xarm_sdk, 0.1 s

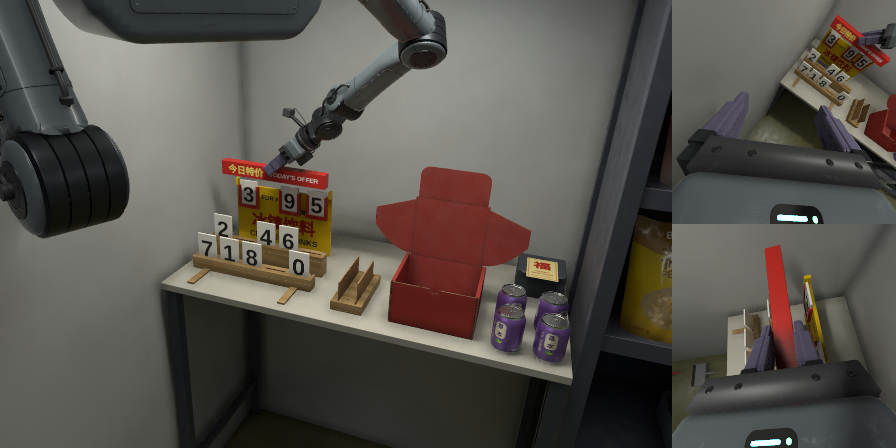R 475 -448 269, 64 38 -67, 50 -86 0, 29. L 293 98 418, 58 -50 -64, -56 -82 13, 94. Base. Camera -708 348 711, 69 -61 -39, -65 -76 4
right.set_servo_cartesian([474.7, -447.5, 269.5, -179.8, -48.1, 30.0])
right.set_gripper_position(264)
left.set_servo_cartesian([293.2, 97.8, 418.2, 168.8, -49.3, -25.8])
left.set_gripper_position(850)
base.move(0.0, 0.0, 0.0)

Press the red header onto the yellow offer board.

right.set_servo_cartesian([493.9, -482.9, 266.5, -179.9, -48.0, 30.0])
right.set_gripper_position(2)
left.set_servo_cartesian([293.2, 97.8, 418.2, 168.8, -49.2, -25.8])
